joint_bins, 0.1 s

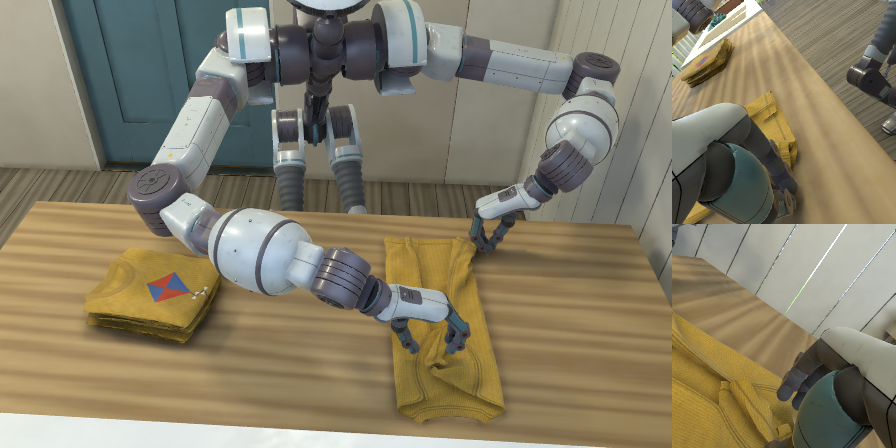R joints 112 26 -75 77 107 -53 -41, 855 93 58, 4 26 -96, 15 95 26, 47, tips 22 25 154, 30 92 155, 6 92 155. L joints 95 76 -61 116 116 -74 -65, 564 315 28, 0 0 -100, 15 99 0, 0, tips 21 -52 152, 30 -67 154, 5 -64 154. Torso joints 278. Base. Camera 1558 -196 944, -77 12 -63, 15 99 0

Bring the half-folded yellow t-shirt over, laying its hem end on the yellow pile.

133 124 123 125 125 123 133 100 128 128 128 128 128 128 128 128 128 128 128 128 128 128 128 128 0 128 128 128 128 128 128 128 128 128 129 128 128 128
